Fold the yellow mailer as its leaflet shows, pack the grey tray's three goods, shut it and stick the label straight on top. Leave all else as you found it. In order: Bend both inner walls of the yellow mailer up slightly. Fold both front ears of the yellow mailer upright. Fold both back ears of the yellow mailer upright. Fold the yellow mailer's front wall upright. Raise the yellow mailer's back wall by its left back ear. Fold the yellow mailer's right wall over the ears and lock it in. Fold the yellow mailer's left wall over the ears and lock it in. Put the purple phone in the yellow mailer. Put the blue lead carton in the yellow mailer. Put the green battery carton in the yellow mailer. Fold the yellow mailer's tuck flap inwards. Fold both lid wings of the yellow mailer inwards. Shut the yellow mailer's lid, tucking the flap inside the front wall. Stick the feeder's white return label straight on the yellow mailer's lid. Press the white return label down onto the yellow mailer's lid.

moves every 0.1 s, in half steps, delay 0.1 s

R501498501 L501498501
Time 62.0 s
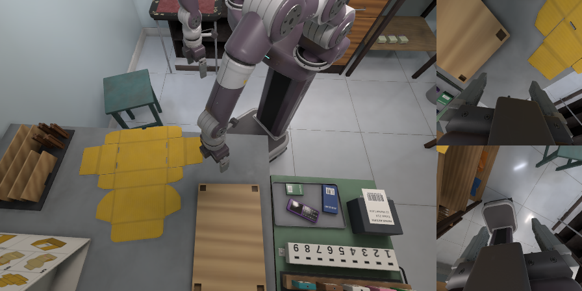C563 R476667429500600500443500582094e483540435 L496672323501600500444500583094e525556348

B501498503
B505492511
B510485521
B515478532
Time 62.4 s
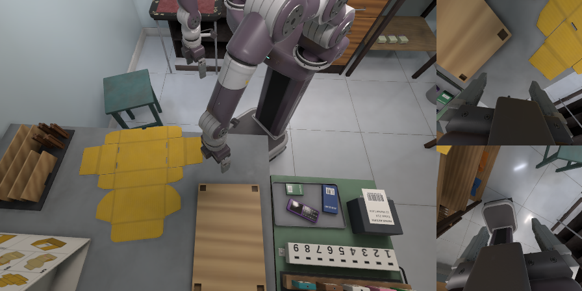C563 R474667427500600501440500580094e480540434 L497672322500600501441500581094e525556348

B519471541
B524464551
B529459559
B532455566
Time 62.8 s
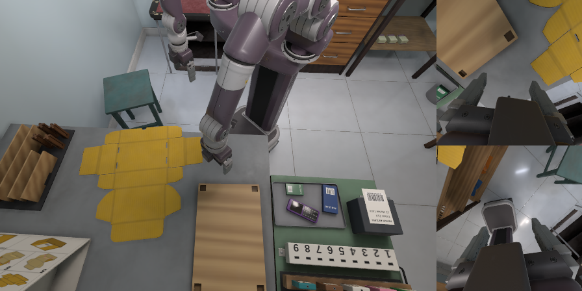C563 R459667420500600500429500571094e464540427 L498672320501600500429500571094e522556350

B534452571
B537449575
B538447577
B538447578
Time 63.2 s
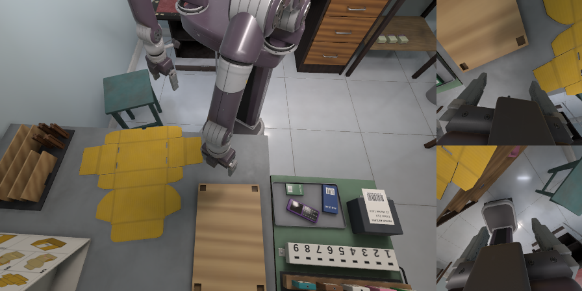C563 R439667405500600501415500553094e443540414 L500672317501600501415500553094e517556351

B539447578
B538448576
B535451572
B532454567
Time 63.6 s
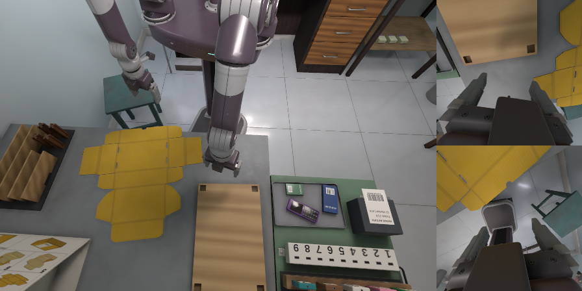C563 R423667386500600501405500532094e426540395 L503672313501600501405500532094e512556351

B529458561
B525463553
B521469544
B517476535
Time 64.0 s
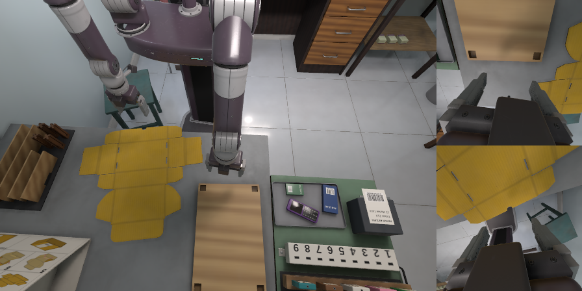C563 R415667370500600501401500516094e416540379 L505672312500600501401500516094e508556350

B512483525
B506490515
hold
hold
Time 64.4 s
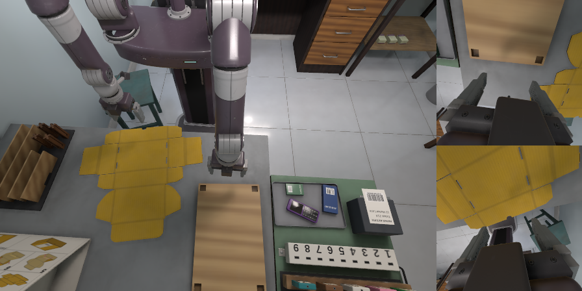C563 R413667365500600501401500510094e414540374 L507672311500600501401500511094e507556350

hold
hold
hold
hold
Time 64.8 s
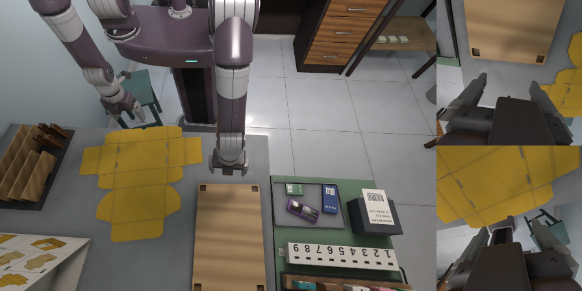C563 R414667365500600501401500510094e414540374 L507672312500600501401500511094e507556350

hold
hold
R463506480500496500486e469512497 L470504533499494501486e499502499
R428516456500492497500 L439510564500490503500
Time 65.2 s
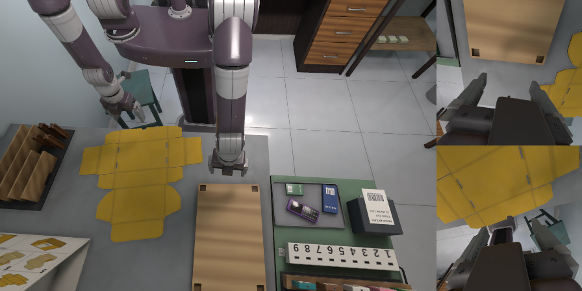C563 R411668363500600501400500509087e411541374 L505673314499600501400499509087e506555350

R414518451499490496500 L427512574500488503500
R411518451497490497500 L425512575500488503500
R414518454499490499500 L428512575499488504500
R415518452500490500500 L431512575500488506500
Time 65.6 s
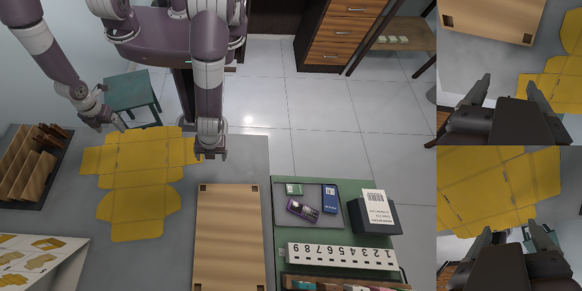C563 R392672352504600500400504502080e396548371 L488676330498600500400498500080e495552354

R416518451500490500500 L432516574500488506500
R415520449499490499500 L432524571500488506500
R414522451499490499500 L449548551501492504500
R419528454499490499500 L469566531501494504500
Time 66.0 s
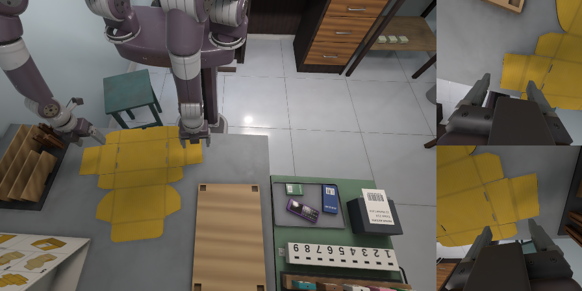C563 R374677341506600501400506494080e384557368 L475683344495600499400495492080e484557359

R442550465 L487546516
R467568479499496501500 L497514506
R486546492
R497516500
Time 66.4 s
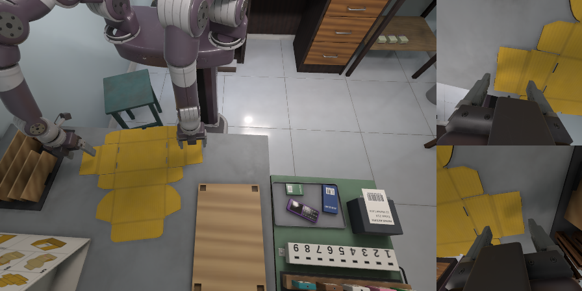C563 R365689335507600501401507490080e378570364 L473689346494600500401494490080e483563361

R501500501
hold
hold
hold
R503496500
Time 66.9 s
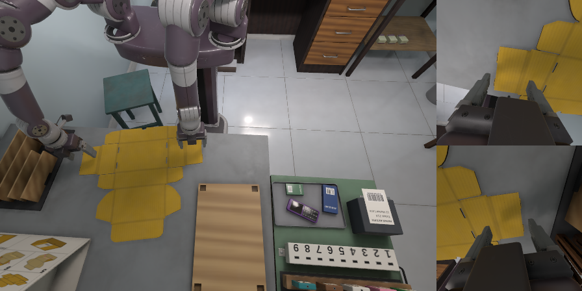C563 R365689335506600501401506490080e378570364 L473689346494600500401494490080e483563361

hold
R503496503
hold
hold
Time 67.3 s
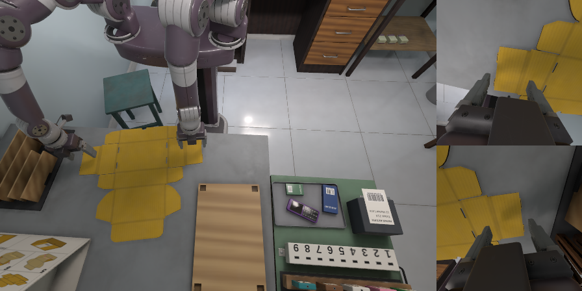C563 R365689335506600501401506490080e378570364 L473689346494600500401494490080e483563361

hold
R501532499 L501532499
R503560497 L503562494
R503552497 L501552496
R503528500 L500526500
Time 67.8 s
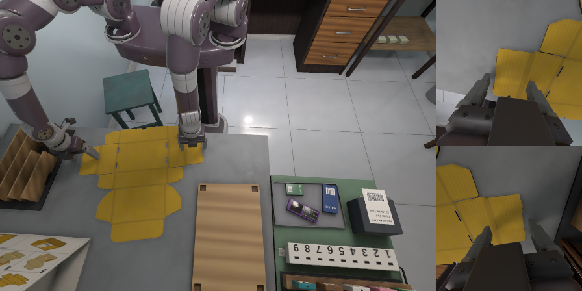C563 R365697335507600501401507490080e377578362 L473697345494600500401494490080e483572360

L501510501
R504508504
hold
hold
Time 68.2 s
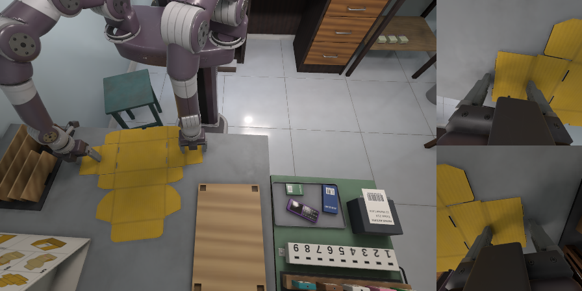C563 R365698334505600500401505490080e378579362 L473698345495600499401495490079e482572359

R517504506 L486506500
R528502506 L473504499
R525502506 L476504499
R513500504 L487502496
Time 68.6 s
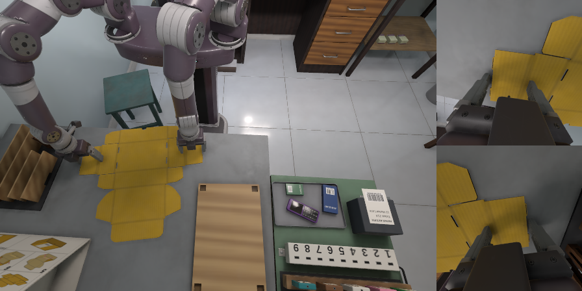C563 R368698335504600501401504491082e379578361 L471698346496600500400496491082e479572358

R509494506 L490496496
R509488506 L489488494
R511480506 L489480494
R516476507500500497507 L491474492499500504507
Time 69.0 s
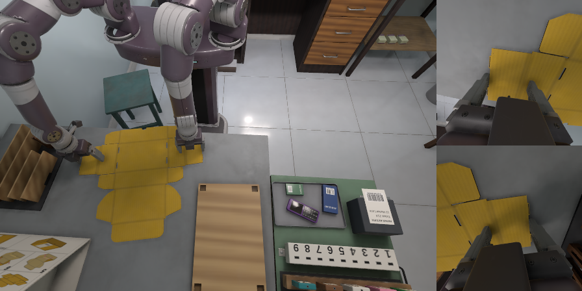C563 R368697335505600500401505491083e379576362 L470697346496600500401496491083e479570359

R525482511501506496500 L503478477499506504500
R535490515501512496500 L514484463499512504500
R541492515501514496500 L518488456497514503500
R544492515503514494500 L518490456499514501500
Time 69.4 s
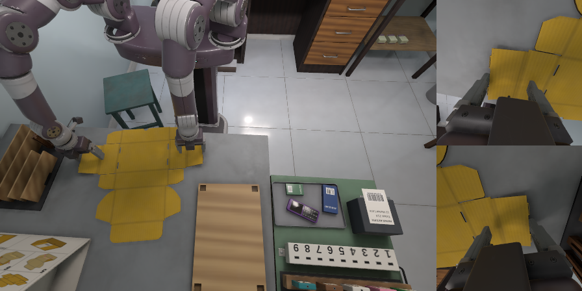C563 R371693336503600499400503496083e382571362 L473693341495600500400495496083e483568355

R545494517503514494500 L518490456497514503500
R544494518501514493500 L513488459499512504500
R541484513 L496476473499508504500
R541474507 L476466490
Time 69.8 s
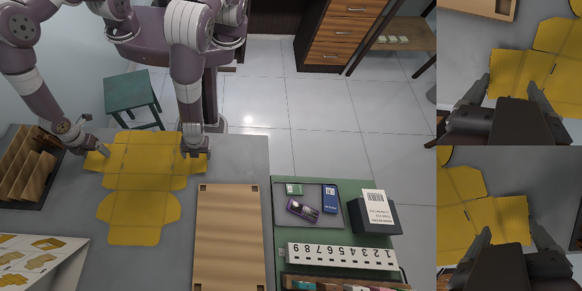C563 R378690338503600499400503506084e387567363 L478691333496600501400496506084e486565352

R547470504 L460466497
R545478503 L459474499
R517502506 L484496496
R484524507 L514520494
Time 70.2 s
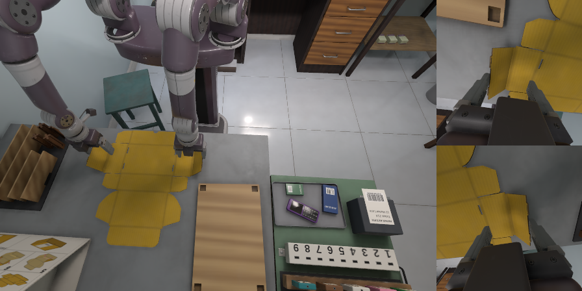C563 R385683338503600499400503506082e391562363 L472684333496600500400496506082e483561354

R473538507 L527532493
R475540509 L525532494
R486514514 L518508501
R500486523501502496490 L507482516500500503490
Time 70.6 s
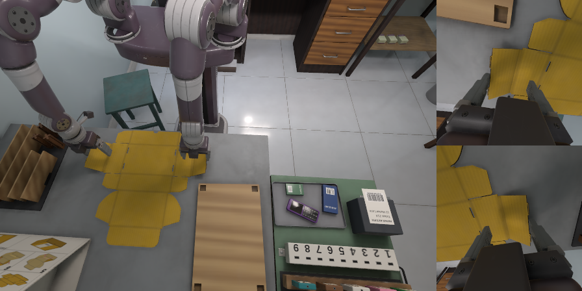C563 R378690339505600499400505506081e385567363 L478690333495600501400495507081e488565353

R518484541501502499470 L493484541500500503470
R534500556 L478502562
R541510561499500499500 L470512567
R543514562499498496500 L468514567500500503500
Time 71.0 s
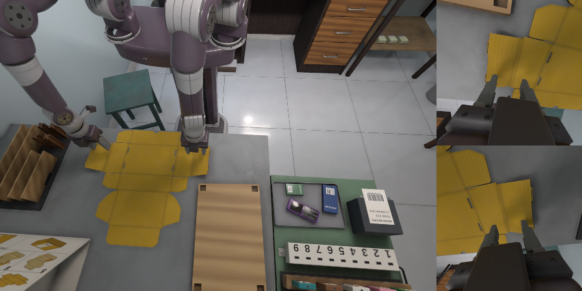C563 R383689348506600500400506507050e387564367 L475689342493600500400493507050e484564360

R543514562 L468514567
R540512559500500497500 L470512564501500504500
R524506538 L483506540
hold
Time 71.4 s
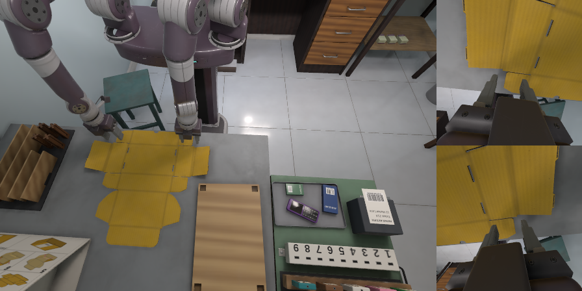C563 R391692361508600499401508506050e392566374 L468692356492600500401492507050e481566370

R504500501
hold
R501502501 L500502503
R501520504 L497520503
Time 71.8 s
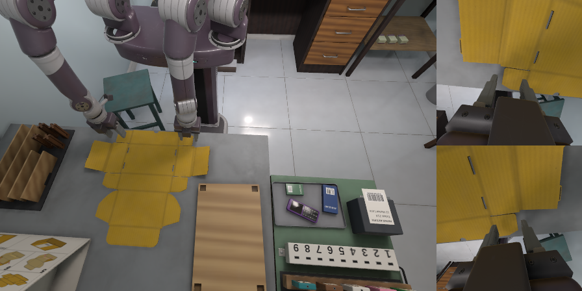C563 R392692361509600499401509506050e392566374 L468692356491600501401491506050e481567370

R501538504 L494538503
R503532503 L494534503
R506516503 L494516500
R513506501 L484506501
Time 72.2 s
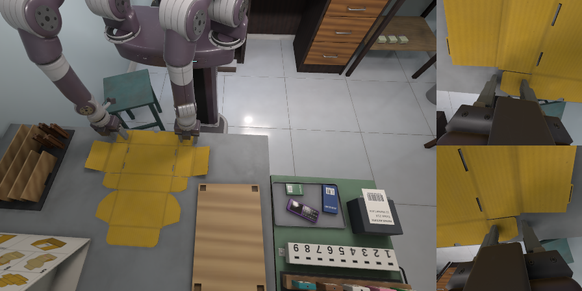C563 R392698361508600500401508506050e392572374 L467698356492600501401492506051e480573370

R518506501500500500500 L473506501
R514506500501500504500 L476506501
R510508499501500507500 L487504499
R507506499500500506500 L492496497
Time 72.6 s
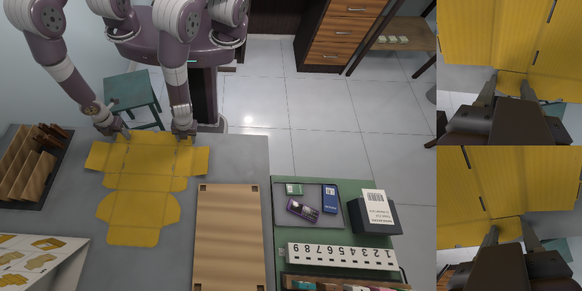C563 R394698362504600500400504506052e395572371 L464698357493600500400493507053e476572369

L490486496
L486468497500500508500
L480454497500500514500
L472448497501500518506
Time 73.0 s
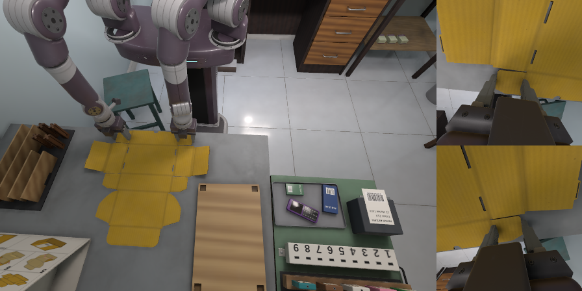C563 R394698361502600500400502506052e396571371 L464694357491600501401491507054e479568372

L460448497501500521500
L445456499501500524500
L435468500501500527500
L428488502501500524500
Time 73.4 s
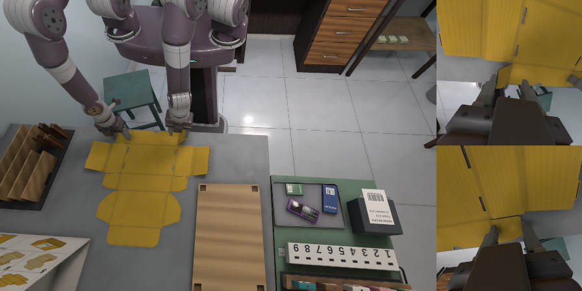C563 R394698361502600500400502506052e396572371 L455683358478598502403478506051e482562379

L426510500501500521500e484528510
L441536500500502517500
L460556500
R503500497500500500500 L504496499500500500500
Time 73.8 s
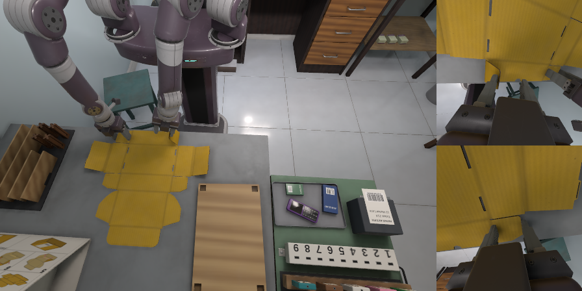C563 R394698362503600500400503506051e396571371 L441687358468595503406468507050e478570379

L520470500
hold
hold
hold
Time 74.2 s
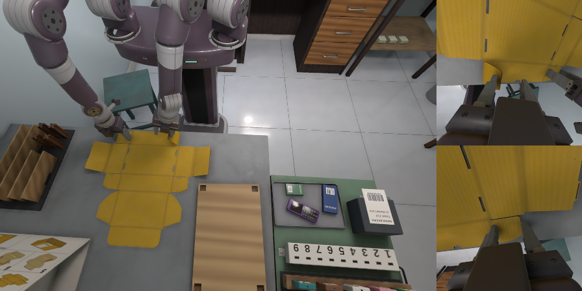C563 R394698361503600500400503506050e396572371 L443685358468595503405468506050e479567379

hold
R497498500500500497500 L490514499499500504500
R494498500499500493500 L482532499499498507500
R496502499499500493500 L492546500500498506500e494546492
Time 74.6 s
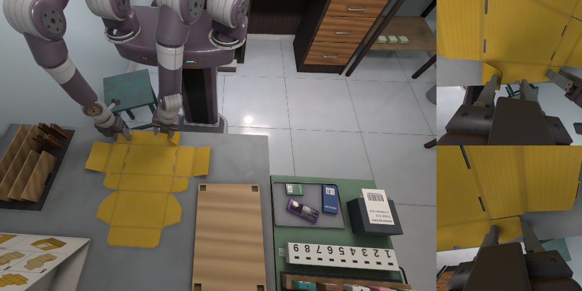C563 R394698361505600500400505506050e394572372 L441687357467594502406467506050e479571379

R500504500499500496500 L503546500500500506500
L506532500
R503506500 L503514500e496510493
R510506499 Le491502492
